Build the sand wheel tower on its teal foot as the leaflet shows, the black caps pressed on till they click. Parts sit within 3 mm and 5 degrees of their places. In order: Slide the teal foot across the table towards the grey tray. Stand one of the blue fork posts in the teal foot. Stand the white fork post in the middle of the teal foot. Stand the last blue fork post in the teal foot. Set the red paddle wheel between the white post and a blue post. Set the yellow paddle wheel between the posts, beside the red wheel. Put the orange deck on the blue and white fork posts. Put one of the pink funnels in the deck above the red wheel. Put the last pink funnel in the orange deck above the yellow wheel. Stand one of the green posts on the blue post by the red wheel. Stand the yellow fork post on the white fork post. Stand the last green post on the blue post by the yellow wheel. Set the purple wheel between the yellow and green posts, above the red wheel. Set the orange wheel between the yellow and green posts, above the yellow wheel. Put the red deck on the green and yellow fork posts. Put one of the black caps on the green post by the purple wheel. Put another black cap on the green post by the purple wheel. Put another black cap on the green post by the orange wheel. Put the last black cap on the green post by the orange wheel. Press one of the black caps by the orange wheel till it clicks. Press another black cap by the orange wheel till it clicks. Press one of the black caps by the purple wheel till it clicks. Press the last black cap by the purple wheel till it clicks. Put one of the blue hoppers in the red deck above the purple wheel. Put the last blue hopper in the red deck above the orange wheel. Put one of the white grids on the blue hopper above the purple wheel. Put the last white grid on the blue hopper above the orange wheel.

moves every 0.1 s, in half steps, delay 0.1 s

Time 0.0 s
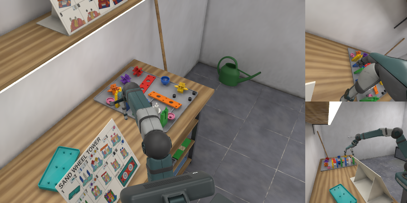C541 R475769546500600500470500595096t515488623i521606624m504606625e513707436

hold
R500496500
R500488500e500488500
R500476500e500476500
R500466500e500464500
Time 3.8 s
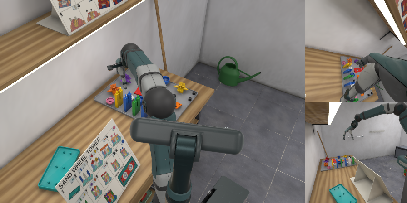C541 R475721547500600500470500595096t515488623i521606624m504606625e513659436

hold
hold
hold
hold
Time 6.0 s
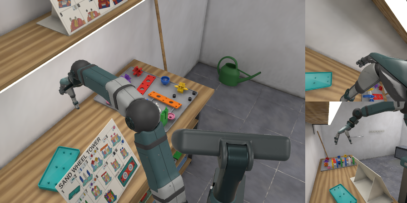C541 R417721502500600500432500573096t515488623i521606624m504606625e500659419

R500500498 B493499581
B493499584
B493499585
B493499586
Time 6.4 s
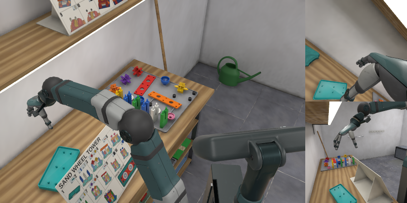C541 R396722468500600500416500555096t515488623i521606624m504606625e496659408

B493499587
B493499587
B493499586
B493499585
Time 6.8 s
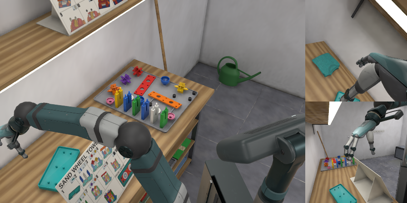C541 R384722433500600500406500534096t515488623i521606624m504606625e495659398

B493499584
B494499582
B494499579
B494499577
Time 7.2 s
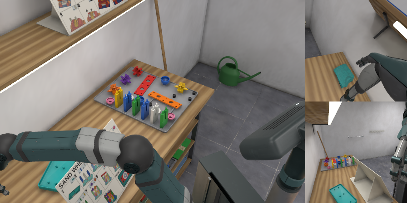C541 R381722388500600500400500507096t515488623i521606624m504606625e498659384

B494499573
B495499569
B495499564
B495499560
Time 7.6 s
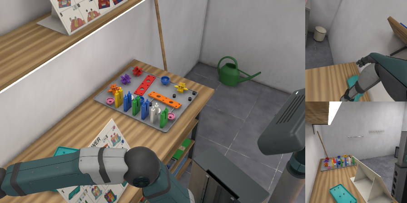C541 R386722355500600500401500487096t515488623i521606624m504606625e502659375

R500500500 B496499554
B496499549
R498500501 B497499543
B497499538
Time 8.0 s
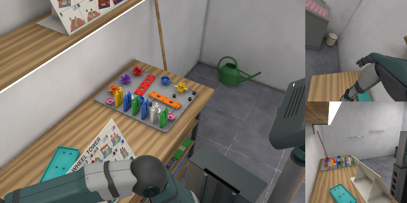C541 R395722332500600500404500472096t515488623i521606624m504606625e506659369

B498499531
B498499525
R500500500 B499500518
R499500503 B499500511
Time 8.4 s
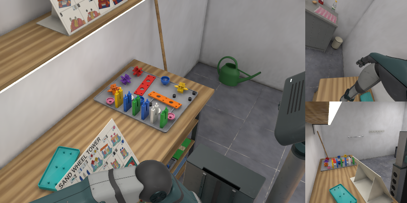C541 R400721321500600500406500465096t515488623i521606624m504606625e508659366

hold
B494500500
B485500496
B473500491
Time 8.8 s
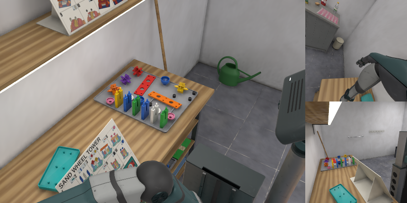C541 R402722321500600500407500464096t515488623i521606624m504606625e510659368

B462500486
B452501482
B445501480
B439501480
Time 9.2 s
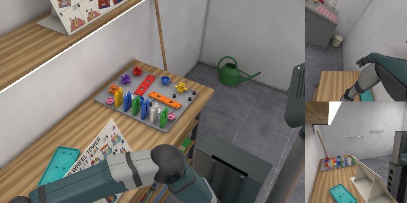C541 R409722340500600500406500467096t515488623i521606624m504606625e517659380

B435501481
B432502479
B432502479
R498500501 B433502481
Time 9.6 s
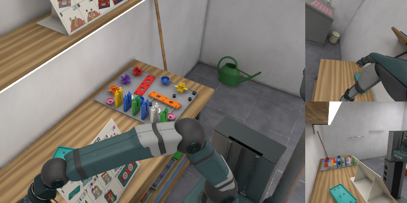C541 R425721374500600500404500473096t515488623i521606624m504606625e536659410

R499500498 B437502483
B443502484
B451501488
B460501491
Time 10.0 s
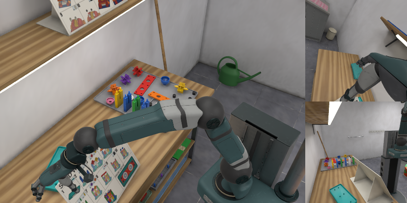C541 R437721399500600500403500477096t515488623i521606624m504606625e548659426

B470501493
B481501495
B492501499
R498502497 B500501497
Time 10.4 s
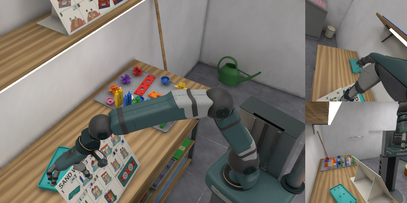C541 R444721410500600500402500479096t515488623i521606624m504606625e557659438

B503501489
B504501477
R500498504 B506501466
R499500503 B508500458
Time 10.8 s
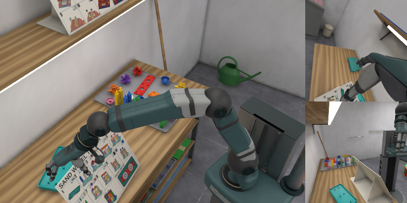C541 R440721418500600500401500485096t515488623i521606624m504606625e555659440

B509500450
B510500442
R500498503 B511500435
R500500503 B513500429
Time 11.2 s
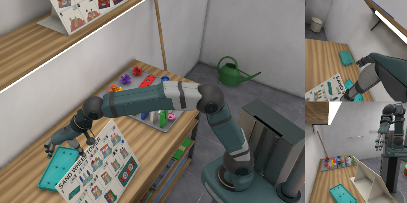C541 R434721439500600500400500498096t515488623i521606624m504606625e551659444

B514500424
B514500420
B515499416
B515499414
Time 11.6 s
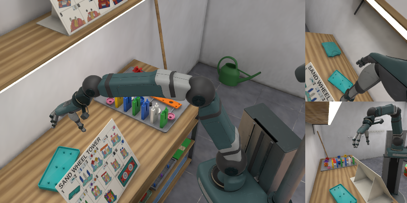C541 R430722473500600500402500520096t515488623i521606624m504606625e546659452

R499500502 B515499413
B515499414
B515499416
B515499420
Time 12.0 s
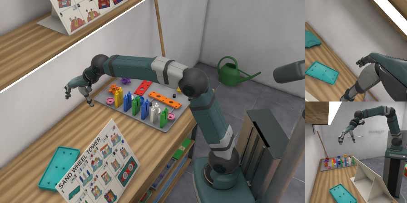C541 R434721512500600500410500544096t515488623i521606624m504606625e541659463

B514499424
B513500429
B511500436
R500498498 B510500442
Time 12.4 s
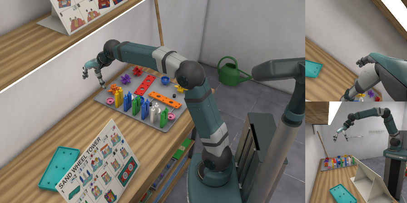C541 R446722544500600500421500562096t515488623i521606624m504606625e540659473

B509500450
B508500460
B506500469
R500500498 B504500479
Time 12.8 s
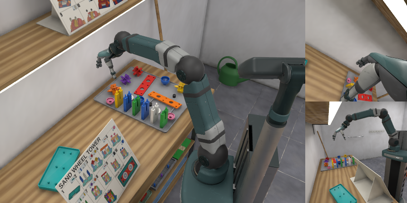C541 R456721562500600500431500572096t515488623i521606624m504606625e540659480

B502500489
R500500498
hold
hold
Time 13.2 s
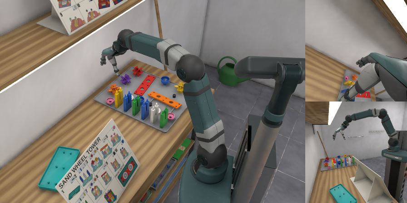C541 R459722566500600500433500574096t515488623i521606624m504606625e541659482

hold
hold
R492520502t500511501i500489501m500488500 B500500500
R482542504498498498500
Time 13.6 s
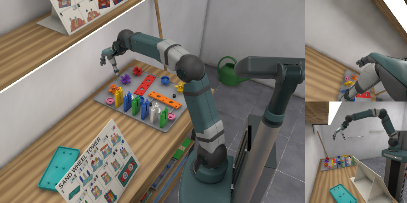C541 R459722566500600500433500574096t515488623i521605624m504606625e540659482

R470568506498496498500t500513501i500487500m500488500
R462586509498496498500t500512500i500489500m500488500
R460596509498496498500t500512500i500488500m500488500
R458598509498496498500t500512500i500488500m500488500
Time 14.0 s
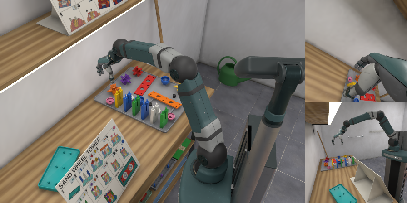C541 R453737567502600498431502572069t515505625i521588625m504589625e535663486

R456600509498496498500t500511500i500488500m500488500
R456600507498496498500t500510500i500488500m500488500
R456598505498496498500t500509500i500488500m500488500
R452598501498494498500t500509500i500495500m500489500
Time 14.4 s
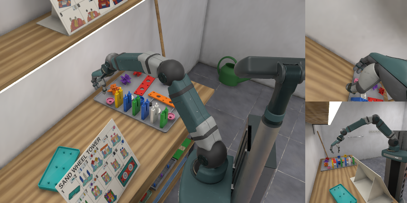C541 R444758569504600496429505570041t515518625i521573626m504574625e525673494

R448594493498494498500t500510500i500494500m500495500
R446592483498492498500t500502499
R441586469498490498500t501511497i500489497m500495498
R439578459498488498500t500503499i500497499m500498499
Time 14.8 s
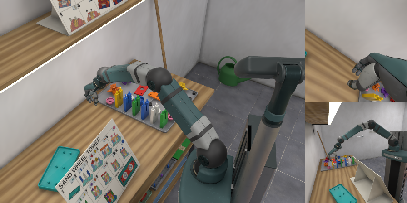C541 R433779567506600495425508566025t515526624i521565625m504567625e515686500

R437570447498488498500t501512497i500494498m500496498
R437562437498486498500t499498502i500504502m500501501
R439554427498486498500t500502500i500499500m500499500
R441548419498484498500t499494502i500504501m500502501
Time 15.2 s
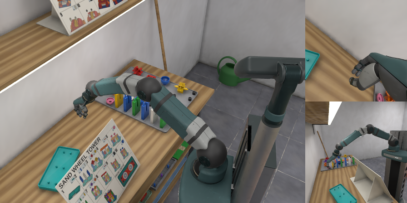C541 R420793555509599494419511558015t515533623i521562625m504564624e505697499

R445542415498484498500
R447540413498484498500i500503501
R451540417500486500500
R457544421500486500500
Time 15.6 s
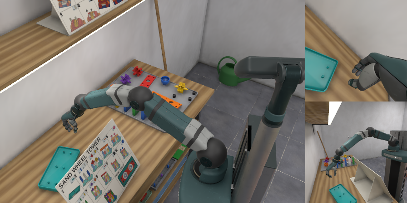C541 R408802538512599494414513548021t515529624i521564625m504565625e498704493

R463546431500488498500
R469550441500490498500
R477544456500492500500
R484530472
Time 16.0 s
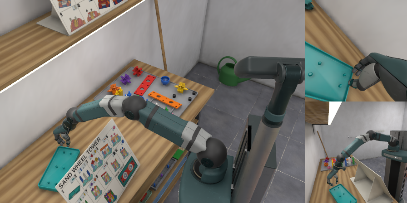C541 R401812524513599494410514541021t515529624i521565626m504565625e492712487

R492516484
R498508492500500500500
hold
R498500500
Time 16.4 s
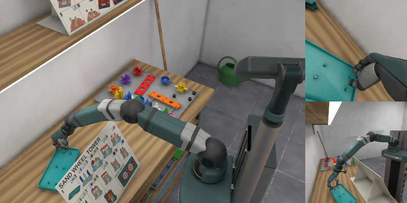C541 R399816521513599494409514539021t515529624i521565626m504565625e491715486

R498500500
hold
hold
hold
R500512502500500498500
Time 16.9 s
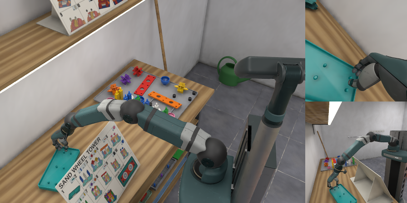C541 R399816521513599494409514539021t515529624i521565626m504565625e490715486

R498524504
R498530504500500498500
R498524502
R500514500
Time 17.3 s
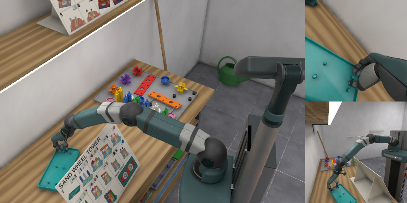C541 R399820522514599494409515539021t515529624i521565626m504565625e490719486

hold
hold
Rt500506500i500495500m500496500
hold
Ri500494500m500496500
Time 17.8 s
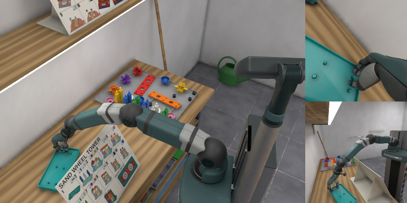C541 R399821522514599494409515539020t515530624i521564626m504564625e489721487

Rt500505500i500494500m500496500
Rt500504500i500494500m500496500
Rt500505500i500494500m500496500
Rt500499499i500494499m500495500
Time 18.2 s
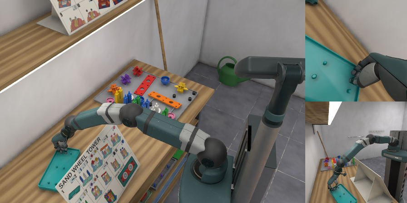C541 R399821522514599494409515539007t515536625i521557626m504559625e489721487

hold
Ri500498499m500495500
Rt500501500m500501500
Rt501505500i500497499m500500499
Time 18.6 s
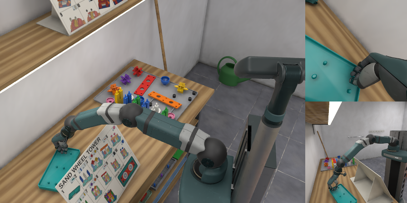C541 R399821522514599494409515539004t515535624i521553625m504553625e489721487

Rt501505499
R504500512500502500500
R511500532500506500500t500504499i499497499
R517500554500510500500
R525502574500512500500t498504499
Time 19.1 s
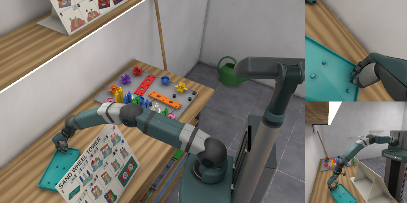C541 R400821524514599494410515541003t516536624i522554626m504554624e490721487

R531506584500512498500t500502499m499505503
R533506590500514498500
R535506588500514500500t500502499i500498499m499506504
R537504583500512500500t500503499
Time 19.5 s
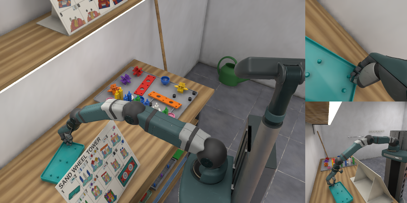C541 R405821539514599492414516549000t515539623i521550625m505546620e493724495

R537504581500512500500
R539504581500512500500
R539504581500512500500i500498500
R539504581502512502500
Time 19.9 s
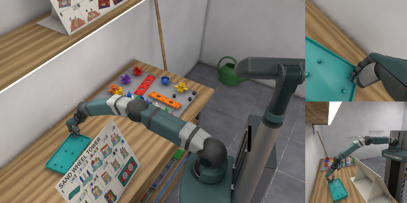C541 R411821552513599491418516555000t515539623i521550624m505546620e496726500

R537504579502512504500
R535504579504512506500
R537504581506512506500
R535504581506512508500
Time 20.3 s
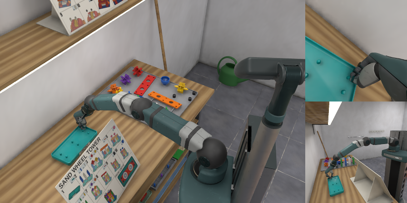C541 R417821566510599492423513562000t515539623i521550625m505545620e500729506

R535504581508512508500
R537504581508510508500
R541504577508510508500
R547506571508512508500
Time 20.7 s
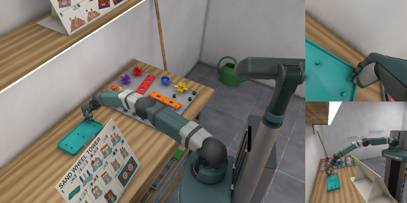C541 R424821581504600496427506569000t515539623i521550625m505545620e504733511

R559504563508512508500
R569504549506512506500
R576506529504510504500
R580506507502508502500
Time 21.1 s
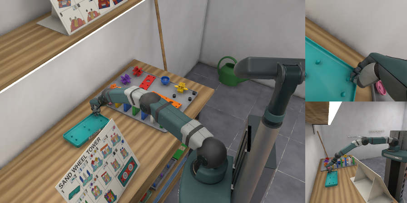C541 R433821593499600501433498574000t515539623i521550625m505546620e509728516

R582508489500506500500
R582510479498506498500
R574512473496506496500
R562514473
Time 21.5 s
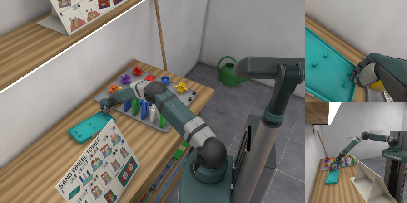C541 R447820591497600503437495577000t515541623i521557627m505553624e514714517

R550516479
R536518485
R526518492
R520518494m499496499
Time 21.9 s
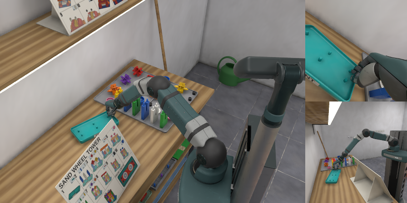C541 R454820588497600504438495578004t515541622i521564629m505557625e516707516

hold
hold
hold
hold
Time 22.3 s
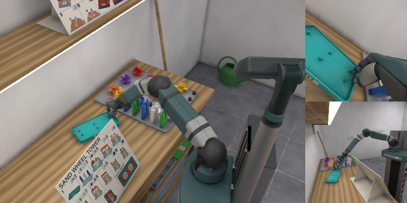C541 R454820588497600503438496578003t515541622i520563628m505555625e516707516

R512504494
R510492494t500498501i500489497m499500500
R494488498496498496500t500494502i501494497m499503500
R476488502498496498500t500492502i501501499m499507501
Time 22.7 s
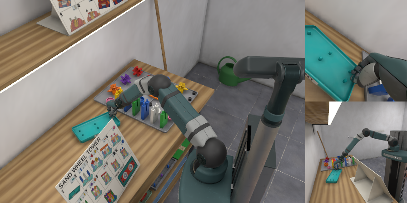C541 R455819588499600501438498579002t515539623i520559627m505554625e517706516

R466492503i501502498m499507501
R470500505500496500500
R482502504
hold
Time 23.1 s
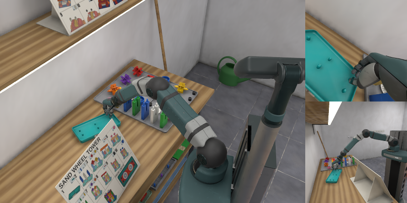C541 R450818588499600501436499577013t515533625i521561625m504561626e515710516

hold
hold
hold
R504510496
R508520492498500498500
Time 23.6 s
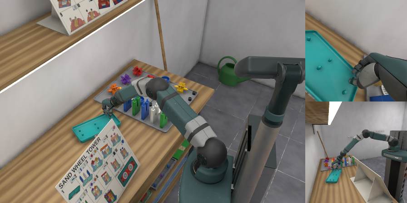C541 R449818588499600501436499577013t515533625i521561625m504561626e515710516

R520520490
R530512492500502498500
R540504487500504500500
R550504483498506500500
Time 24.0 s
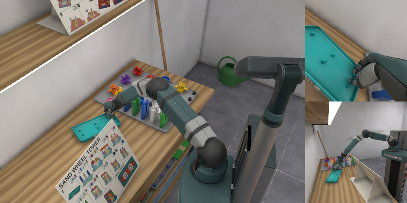C541 R453821586500600501437499577013t516535624i522566626m504561626e516708516

R566506479498506498500i499492499
R574506475498506498500t499494501i498488497
R576506471498506498500i497482496
R573504467498506498500t500499500i497479495
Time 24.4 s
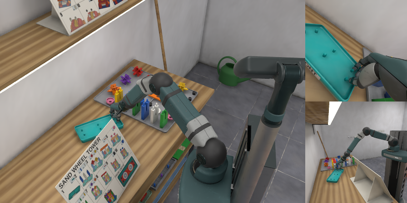C541 R464821582499600501440499580019t515533624i522573628m504560625e520700515

R573504463498506498500i498478495m500501500
R571504463498506498500i499476494
R569504461498506498500i500477493
R567504461498506498500i500479493
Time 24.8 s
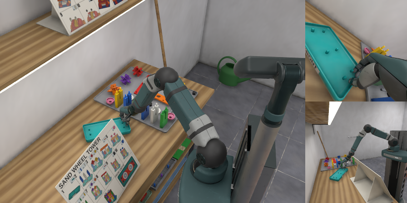C541 R476821576499600501443499582015t516533624i519566627m505560625e524695515

R571506461498506498500i501499500
R573504463498508498500t495496501i501509504m499492498
R573504463498508498500t493495501i501511504m499489497
R571506463498508498500t492493501i501508502m499488496
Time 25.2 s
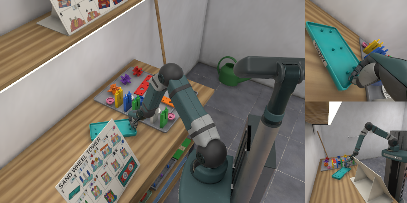C541 R488821568499600501446499584009t520537623i520552623m505569628e528689514

R571506461498508498500t491492501m499487495
R569504457498508498500t490491501m499487495
R565504453498506498500t490490502m500489496
R561504447498504498500t490490502m500489496
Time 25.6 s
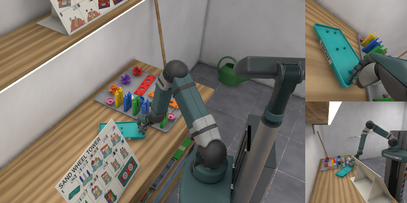C541 R502821560499600501451499587010t518537623i521561625m504563626e533684513

R551504439t489489502m500489496
R541504431t488489502
R533504425498498498500t487488501
R525504426498496498500t486487501
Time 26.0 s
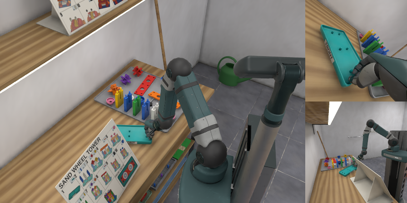C541 R510821550499600501453499588009t519537624i520562626m503559625e535682512

R519504432498494498500t483486501i501497500m501493497
R513504444t481485502i502496500m501494497
R507504460t479483501i503497499m501495497
R502506472t478482501i503497499m500497498
